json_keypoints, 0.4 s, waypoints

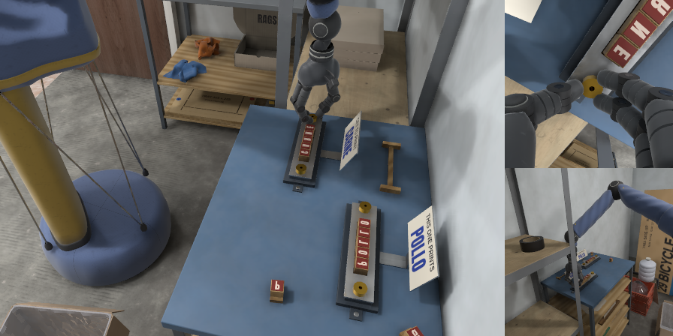R 628 -595 51, 0 0 -100, -99 17 0, 13, tips 0 -18 175, 15 19 177, -15 16 176. Base. Camera 34 -1345 761, 33 63 -70, 88 -47 -1
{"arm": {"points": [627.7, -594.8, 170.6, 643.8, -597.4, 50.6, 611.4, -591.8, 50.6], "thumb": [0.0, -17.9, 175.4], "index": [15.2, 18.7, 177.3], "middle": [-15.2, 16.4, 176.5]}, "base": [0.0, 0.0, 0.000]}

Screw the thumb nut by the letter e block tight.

{"arm": {"points": [626.7, -598.4, 170.6, 631.5, -606.3, 50.6, 620.0, -590.0, 50.7], "thumb": [0.0, 6.3, 163.3], "index": [15.2, -1.3, 169.3], "middle": [-15.2, 0.4, 170.5]}, "base": [0.4, -0.3, 0.001]}
